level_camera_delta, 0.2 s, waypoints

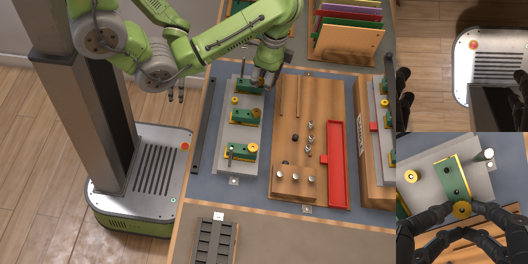R 176 801 704, 0 100 1, 47 0 88, 18, tips 18 -16 146, 18 17 146, -18 6 142, -18 -5 142. L -74 1090 955, 0 100 0, -16 0 -99, 126, tips 18 74 147, 18 -74 147, -18 -74 147, -18 74 147. Base. Camera 1692, -1 83 56, 100 1 0

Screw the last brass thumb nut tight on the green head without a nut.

R495499493499562500485t500515494i500477490m500489495r500511495 L500500500 B500500500
